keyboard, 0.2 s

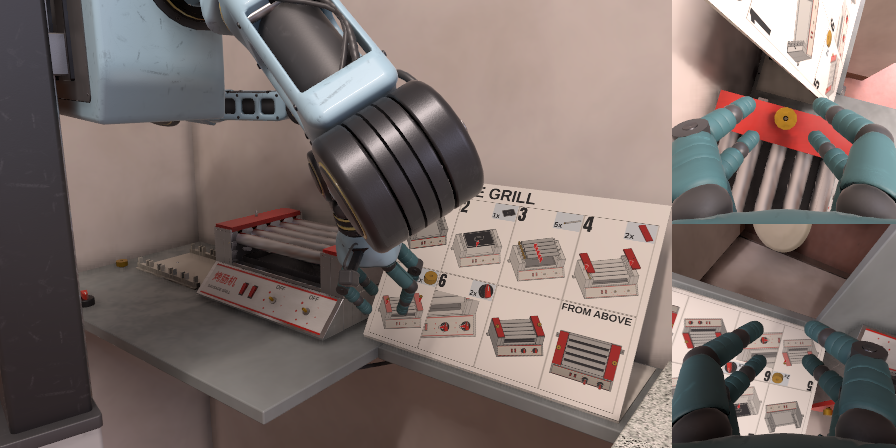R 68 303 788, 28 89 37, -92 13 38, 36, tips 19 -26 131, 19 26 131, -19 26 131, -19 -26 131. L 60 243 1069, 50 85 -18, -43 6 -90, 50, tips 18 33 131, 19 -33 131, -19 -33 131, -19 33 131. Base. Camera 445, 0 24 97, 100 1 0

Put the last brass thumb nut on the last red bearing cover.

L> a31 r9 w17 i9 e10 j5 x9 thumb 0 -5 0 index 0 5 0 middle 0 5 0 ring 0 -5 0
